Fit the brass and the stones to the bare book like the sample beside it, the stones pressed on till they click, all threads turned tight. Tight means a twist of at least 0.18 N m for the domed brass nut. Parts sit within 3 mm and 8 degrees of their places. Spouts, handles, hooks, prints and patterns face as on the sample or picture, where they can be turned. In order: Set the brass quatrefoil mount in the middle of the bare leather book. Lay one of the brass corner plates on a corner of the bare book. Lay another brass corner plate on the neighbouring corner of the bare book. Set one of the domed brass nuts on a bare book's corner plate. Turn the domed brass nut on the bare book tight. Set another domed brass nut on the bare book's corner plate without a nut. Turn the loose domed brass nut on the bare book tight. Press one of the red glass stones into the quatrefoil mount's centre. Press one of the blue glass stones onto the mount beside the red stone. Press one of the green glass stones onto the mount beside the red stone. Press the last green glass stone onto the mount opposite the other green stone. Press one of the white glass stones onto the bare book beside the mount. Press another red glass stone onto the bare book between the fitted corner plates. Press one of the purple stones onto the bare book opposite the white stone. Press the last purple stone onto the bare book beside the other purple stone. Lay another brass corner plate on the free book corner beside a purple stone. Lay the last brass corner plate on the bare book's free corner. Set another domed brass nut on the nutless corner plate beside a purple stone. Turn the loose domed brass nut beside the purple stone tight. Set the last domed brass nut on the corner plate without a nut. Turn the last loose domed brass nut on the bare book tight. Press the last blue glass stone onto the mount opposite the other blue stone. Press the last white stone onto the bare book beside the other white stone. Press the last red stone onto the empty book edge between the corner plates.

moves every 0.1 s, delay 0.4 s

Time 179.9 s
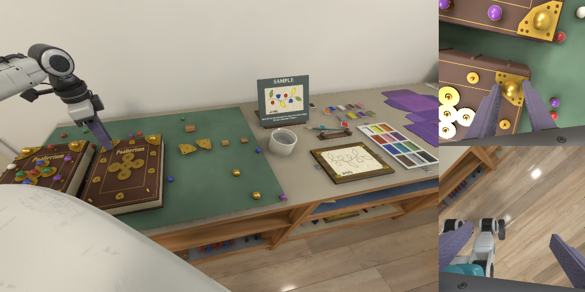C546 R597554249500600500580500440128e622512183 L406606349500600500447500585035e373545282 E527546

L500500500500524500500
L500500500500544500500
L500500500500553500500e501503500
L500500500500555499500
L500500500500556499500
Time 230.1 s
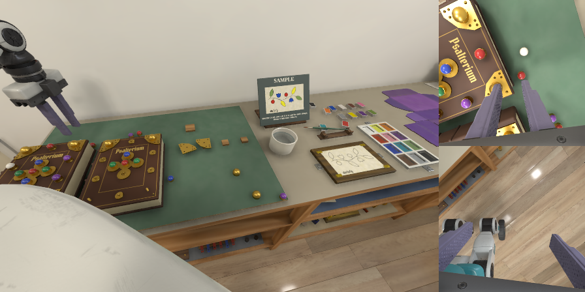C546 R597553249500600500580500440128e622512183 L371597360499600499505501600033e375541287 E527546

L500515501
hold
hold
hold
hold
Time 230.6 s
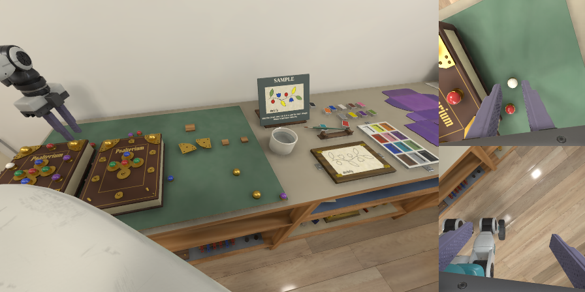C546 R597553249500600500580500440128e622512183 L363612366500600499505501600033e378542293 E527546

hold
hold
L501500501
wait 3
L500507499
L500514499
L500516499
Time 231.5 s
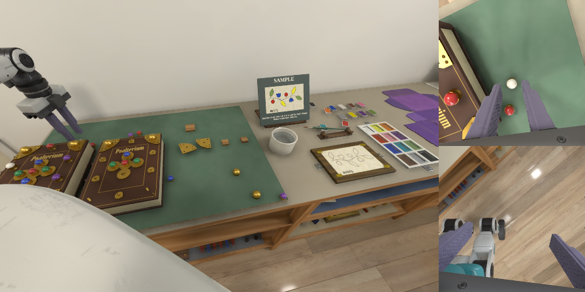C546 R597553249500600500580500440128e622512183 L364612366500600500505500600033e378542293 E527546

L500515500
L500512500
L500509500
hold
hold
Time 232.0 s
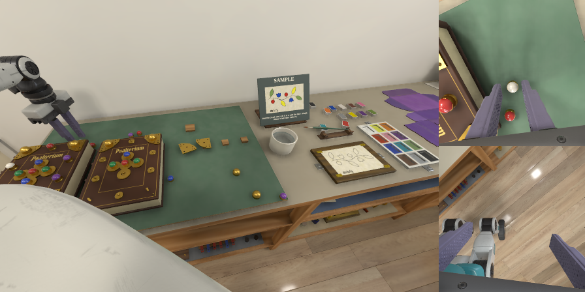C546 R597553249500600500580500440128e622512183 L364619366500600499505501600033e378542293 E527546

L499500500501500500467
hold
L500500500
hold
hold
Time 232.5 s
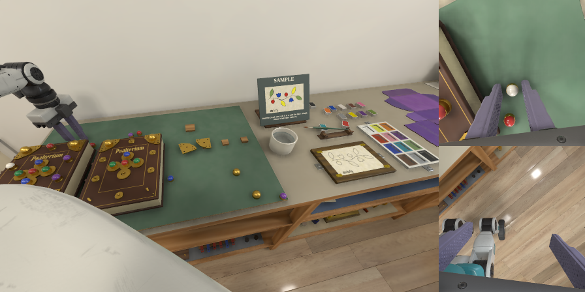C546 R597553249500600500580500440128e622512183 L364621366500600500505500600033e378542293 E527546

hold
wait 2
L500491500
L500480500
L501468499
L504460497
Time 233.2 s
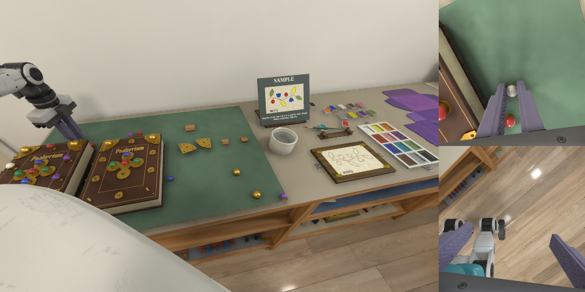C546 R597553249500600500580500440128e622512183 L364621366500600500505500600017e378542293 E527546

L512459490499500500500
L523462482
L535474474
L544487467e487501473
L548496464e489502473
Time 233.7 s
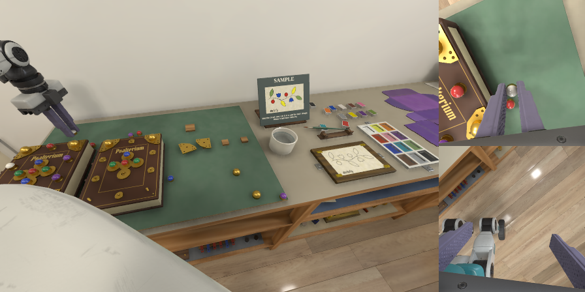C546 R597553249500600500580500440128e622512183 L366604364500600500505500600017e376541289 E527546

L549500463e491502477
L549501463e494502481
L548502464e496501486
L540507470498501499500e497500491
L530511478e498500494
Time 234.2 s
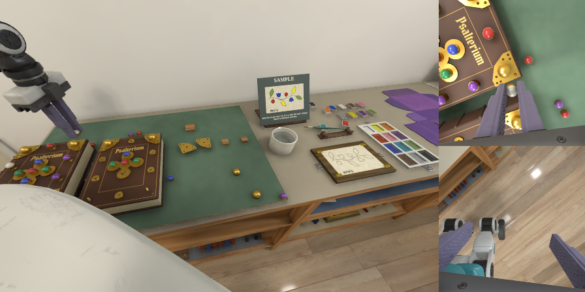C546 R597553249500600500580500440128e622512183 L389596347499600501505499600017e370541275 E527546

L517514488e498500496
L507515495e498500497
L502510499500500499500e500500499
Le500500499
hold
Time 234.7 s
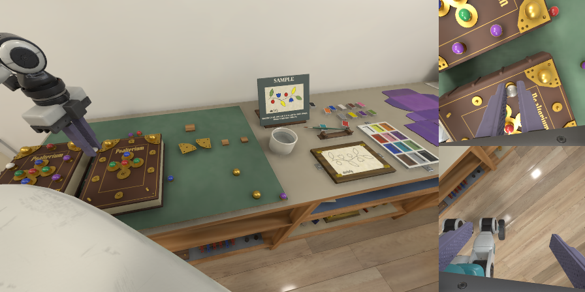C546 R597553249500600500580500440128e622512183 L407600333499600500506500600017e369541270 E527546

hold
L500501500
L501503500
L501505500
L500505500
L500505500
